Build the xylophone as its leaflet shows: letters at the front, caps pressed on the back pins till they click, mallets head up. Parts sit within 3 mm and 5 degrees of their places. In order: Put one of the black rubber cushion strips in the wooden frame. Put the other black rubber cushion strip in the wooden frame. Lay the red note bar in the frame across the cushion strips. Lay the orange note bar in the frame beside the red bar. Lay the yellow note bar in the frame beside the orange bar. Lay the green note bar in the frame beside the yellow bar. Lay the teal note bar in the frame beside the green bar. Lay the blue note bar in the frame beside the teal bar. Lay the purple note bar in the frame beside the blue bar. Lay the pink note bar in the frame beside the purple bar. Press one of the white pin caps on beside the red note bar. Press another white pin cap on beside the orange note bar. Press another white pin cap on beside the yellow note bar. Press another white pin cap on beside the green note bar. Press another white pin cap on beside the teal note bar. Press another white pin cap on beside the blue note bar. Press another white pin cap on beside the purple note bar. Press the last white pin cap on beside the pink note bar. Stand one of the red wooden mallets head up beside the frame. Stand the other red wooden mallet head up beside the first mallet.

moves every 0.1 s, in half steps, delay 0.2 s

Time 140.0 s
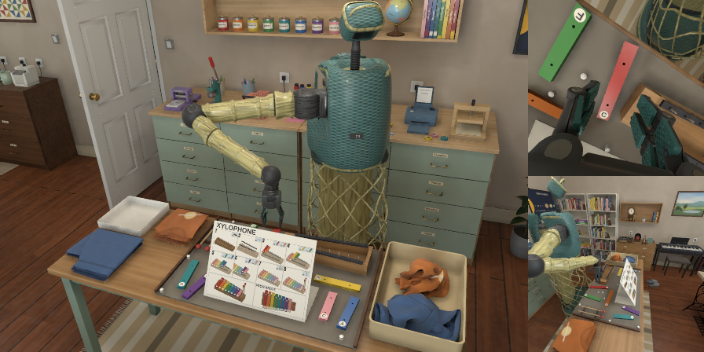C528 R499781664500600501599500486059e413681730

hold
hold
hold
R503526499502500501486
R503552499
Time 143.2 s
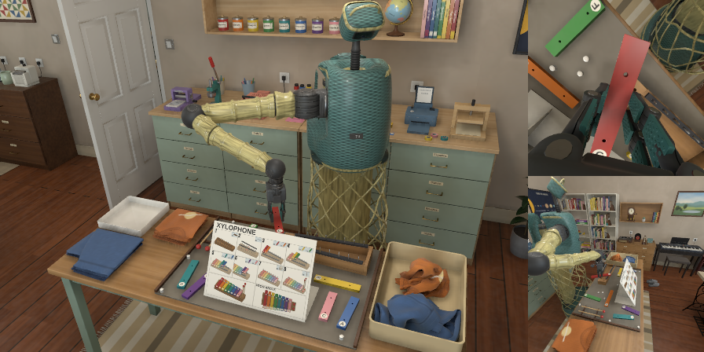C528 R505769657500600502599500517032e414679720

R581488456501424498500
R580496460500424500500
R579502461500424500500e533492418
R580508464501422498500
R579512466501422498500
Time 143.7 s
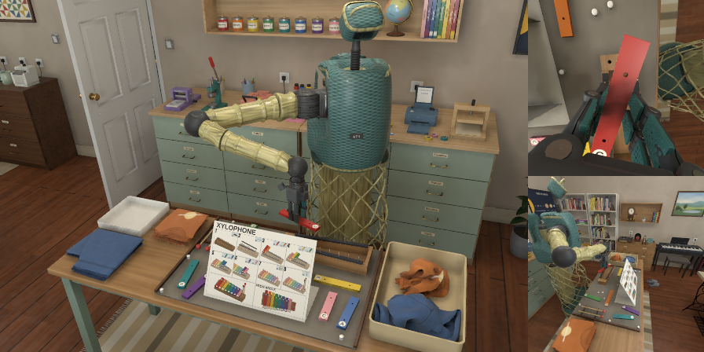C528 R527762644499600502563499578032e423676690

R579514466499422497500
R579518468499424497500e551498427
R580522470500424500500e553500428
R582526469500424500500e563500423
R585528468501424498500e568500427
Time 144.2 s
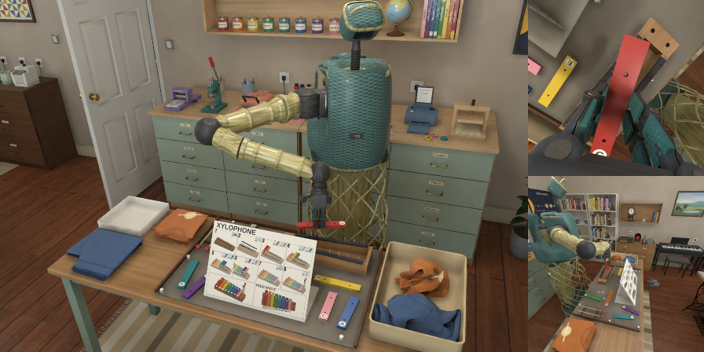C528 R549765636500600502494498600032e439676663

R587528467501426498500e572498429
R587534469500428500500e576500430
R587536469498434499500
R582536469499442497500
R567534476501456498500
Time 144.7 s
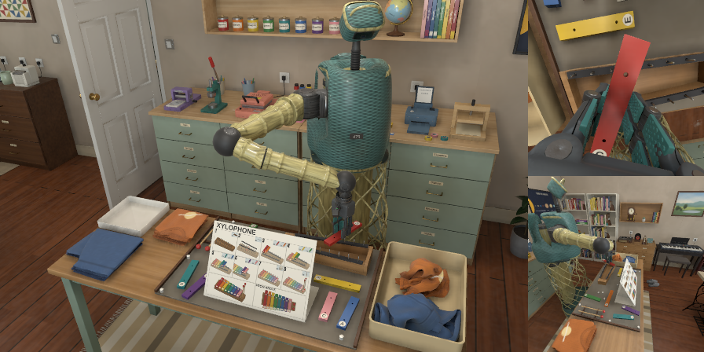C528 R572773627499600502429498571032e460678641

R547530484500470500500e540510474
R530528488500480500500e523508485
R521526491499488497500
R513516494498494499500
R505508498500498500500
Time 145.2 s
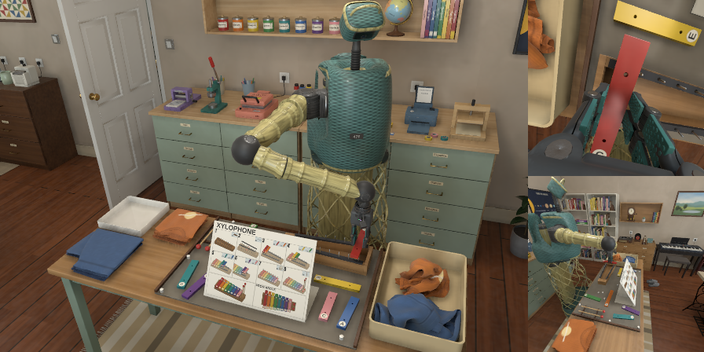C528 R588781622499600502408498539032e477682629

hold
hold
hold
R498506495
R497510492
